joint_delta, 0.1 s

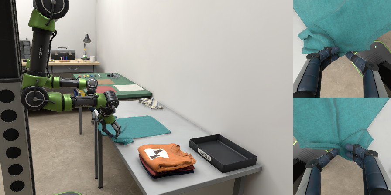R joints -7 -19 106 30 -92 45, 368 -131 831, 38 4 -93, 67 -71 24, 15, tips 0 -17 145, 12 16 146, -12 15 146. L joints -9 -22 108 32 -89 47, 350 119 829, 38 -6 -92, -66 -72 -22, 15, tips 0 17 145, 12 -15 146, -12 -16 146. Torso joints 733. Base. Camera 45 -1235 1372, 41 87 -27, 91 -41 5

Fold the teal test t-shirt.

R492485511501508504510t500495500i500506501m500506501 L489485510501509506511t500506501i500494501m500494500 B500500500
